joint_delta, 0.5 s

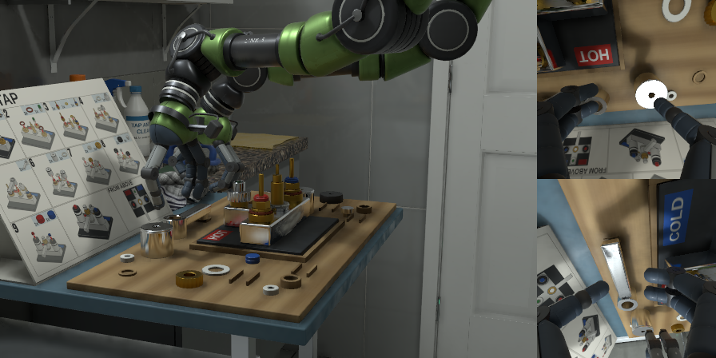R joints -18 19 66 -8 -45 -149, 628 -30 74, 0 21 -98, -100 9 2, 38, tips 0 -28 130, 12 27 131, -12 27 130. L joints -19 27 60 -39 -92 -82, 607 117 99, -1 0 -100, 19 98 0, 67, tips 0 42 141, 12 -41 143, -12 -42 142. Torso joints 821. Base. Camera 52 1174 379, 34 -92 -21, -94 -35 0

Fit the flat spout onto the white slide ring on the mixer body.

R480548411552565456499t500499500i500500500m500500500 L546567360520488635499t500500499i500500500m500500500 B500500500
